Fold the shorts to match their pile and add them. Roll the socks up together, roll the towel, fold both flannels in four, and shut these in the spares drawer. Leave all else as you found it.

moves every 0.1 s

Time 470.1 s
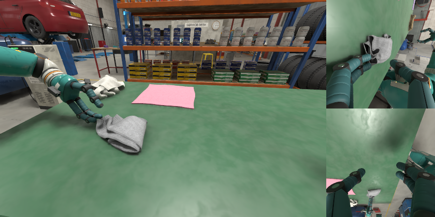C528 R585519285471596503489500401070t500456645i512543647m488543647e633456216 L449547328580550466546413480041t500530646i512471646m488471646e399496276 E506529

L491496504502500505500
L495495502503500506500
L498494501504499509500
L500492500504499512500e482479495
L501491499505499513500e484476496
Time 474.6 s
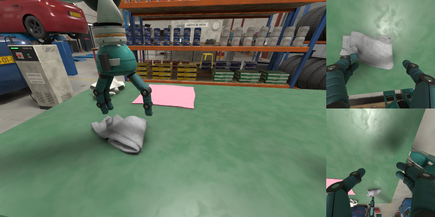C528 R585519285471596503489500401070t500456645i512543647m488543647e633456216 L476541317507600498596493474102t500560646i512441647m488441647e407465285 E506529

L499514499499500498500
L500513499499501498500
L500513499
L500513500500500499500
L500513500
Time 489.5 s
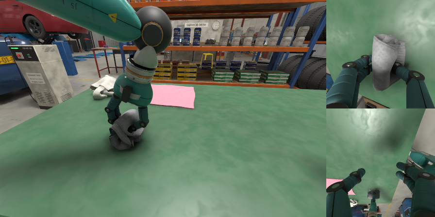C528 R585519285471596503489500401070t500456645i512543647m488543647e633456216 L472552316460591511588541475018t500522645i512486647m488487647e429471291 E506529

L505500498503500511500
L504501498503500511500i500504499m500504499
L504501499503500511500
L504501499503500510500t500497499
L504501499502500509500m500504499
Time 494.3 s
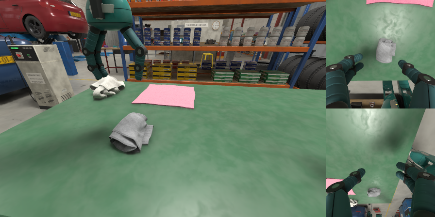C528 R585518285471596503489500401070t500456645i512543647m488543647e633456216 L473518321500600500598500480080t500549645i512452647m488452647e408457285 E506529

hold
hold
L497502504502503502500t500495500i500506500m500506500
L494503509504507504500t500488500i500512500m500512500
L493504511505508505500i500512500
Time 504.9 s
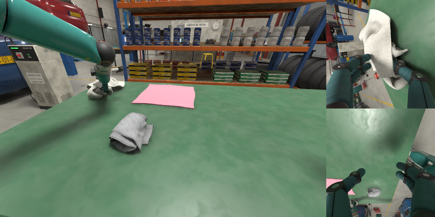C528 R585519285471596503489500401070t500456645i512543647m488543647e633456216 L427545392456559568532580450041t500529646i512471646m488471647e425483289 E506529

L500503498t500494500m500505500
L500502498t500494500i500504500m500505500
L500502499t500494500i500504500m500505500
L500502499t500494500i500504500m500505500
L501502498t500494500i500504500m500505500
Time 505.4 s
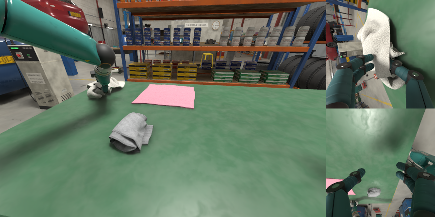C528 R585519285471596503489500401070t500456645i512543647m488543647e633456216 L427547391456559567532580450026t500521646i512477646m488478647e425484289 E506529

L501502498t500494500i500504500m500505500
L500502498t500494500i500504500m500505500
L500502499t500494500i500504500m500505500
Lt500494500i500505500m500505500
Lt500494500m500505500
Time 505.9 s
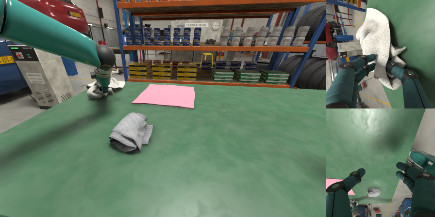C528 R585519285471596503489500401070t500456645i512543647m488543647e633456216 L427548391456559567532580450011t500512646i512482646m488485647e424484289 E506529

Lt500494500i500505500m500505500
Lt500494499i500505500m500505500
Lt500493499i500505500m500506499
Lt500493499i500505500m500507499
Lt500498499i500506500m500505499
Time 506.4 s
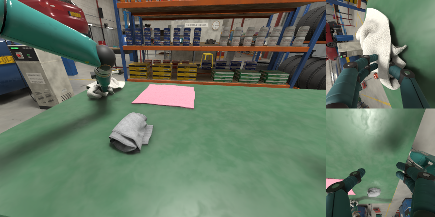C528 R585519285471596503489500401070t500456645i512543647m488543647e633456216 L427548391456559567532580450004t500508647i512487647m488487648e424484289 E506529

Li500507499m500503498
Li500507499m500503498
Li500508499
hold
Li500508499
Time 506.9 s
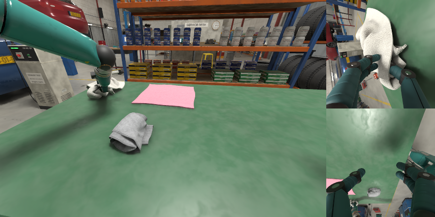C528 R585519285471596503489500401070t500456645i512543647m488543647e633456216 L427548391456559567532580450004t500510647i512492648m488487647e424484289 E506529

Lt500496498i500504498
Lt500487494i500510495m500509496
L500499499t500478489i500516492m500516494
L500492498499502499500t500473485i500521489m500520491
L500484497499505499500
L500479497498507499500
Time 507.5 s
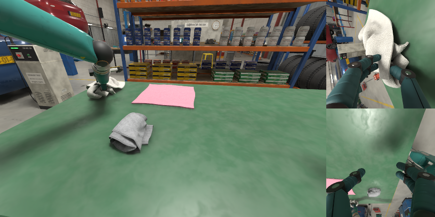C528 R585518285471596503489500401070t500456645i512543647m488543647e633456216 L427544390459560569531580448001t500509646i512493647m488488647e420480288 E506529

L500478496498507499500e481477497
L500477496498507499500
L499477496498508499500
L499477495498508499500
L499475495498508499500
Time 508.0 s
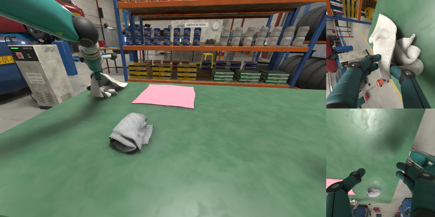C528 R585519285471596503489500401070t500456645i512543647m488543647e633456216 L427532388470563572524577441001t500509646i512494647m488488647e409469286 E506529

L499475494497509499500
L499474494498509499500
L499473494499510500500
L498472493499511500500
L498471491500512500500
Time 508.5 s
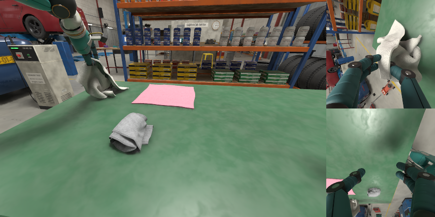C528 R585519285471596503489500401070t500456645i512543647m488543647e633456216 L427517384484566574513575436001t500509646i512494647m488489647e398458280 E506529

L498471491500512500500
L498470490500512500500
L498469490500512500500
L498469489499512500500
L498469489499513499500
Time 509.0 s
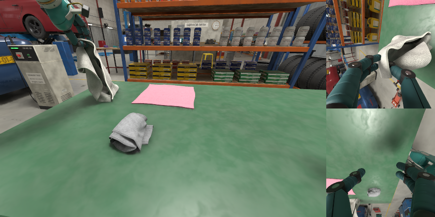C528 R585519285471596503489500401070t500456645i512543647m488543647e633456216 L427501378502566575498575434001t500509646i512494647m488489647e388450271 E506529

L497469489500513499500
L497470488500513500500
L498470488500513500500
L498471488500513500500
L498473489500513500500
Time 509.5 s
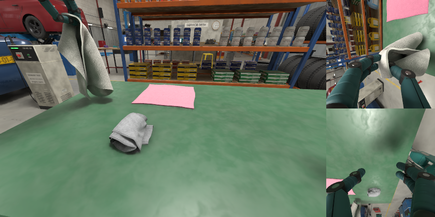C528 R585519285471596503489500401070t500456645i512543647m488543647e633456216 L426484372521565573482576437001t500509646i512494647m488489647e381445262 E506529

L497473489499512500500i500519490
L497475489497507496500
L498476489496502491500
L499476489495499488500
L499475489494498487500
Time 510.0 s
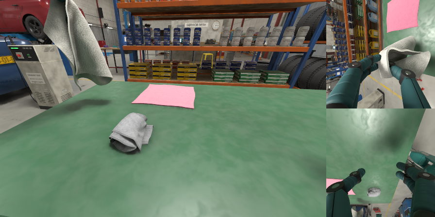C528 R585519285471596503489500401070t500456645i512543647m488543647e633456216 L425470365536565567485574435001t500509646i512494647m488489647e377443257 E506529

L499477489494498487500
L499478489494497487500
L499478489494497487500
L500478489494497487500
L501478489494497487500
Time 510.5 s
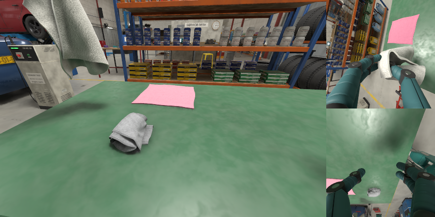C528 R585519285471596503489500401070t500456645i512543647m488543647e633456216 L425457359549562561506567426000t500509646i512494647m488489647e376442254 E506529

L500479490494498488500
L500479490495498488500
L501480489494497487500
L501481489494497487500
L501482490495498488500
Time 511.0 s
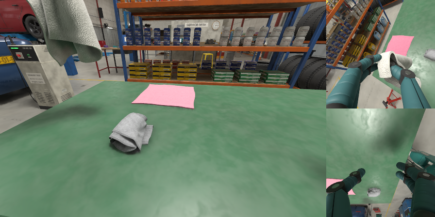C528 R585519285471596503489500401070t500456645i512543647m488543647e633456216 L426445353560556557525555420000t500508646i512495647m488489647e374441252 E506529

L501482490495498488500
L501483490495498488500
L501484490495498489500
L501485490494498489500
L502485490495498489500
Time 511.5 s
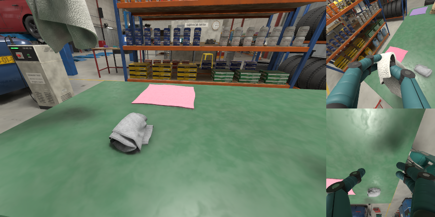C528 R585519285471596503489500401070t500456645i512543647m488543647e633456216 L426436347569547555539539417000t500508646i512495647m488489646e373440249 E506529

L502486490495497489500
L502487490495497489500
L502487491495498489500
L502489491496498489500
L502489491496498490500
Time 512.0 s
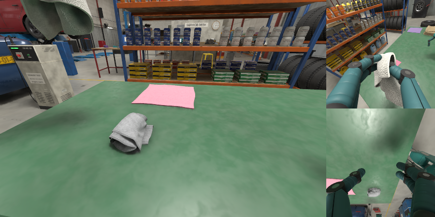C528 R585519285471596503489500401070t500456645i512543647m488543647e633456216 L428429342575537554550522416000t500508646i512495647m488490646e370440244 E506529

L501490491496498491500
L502491492496499491500
L502492493496499491500
L502492493496498491500
L502492493496498492500
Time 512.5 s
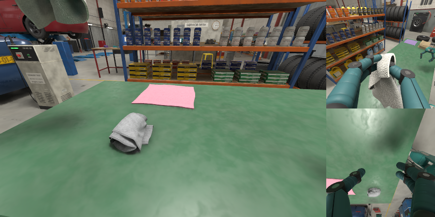C528 R585519285471596503489500401070t500456645i512543647m488543647e633456216 L429423337579528554555507417000t500508646i512495647m488490646e368441240 E506529

L501493493497499493500
L501496496498499495500
hold
hold
hold
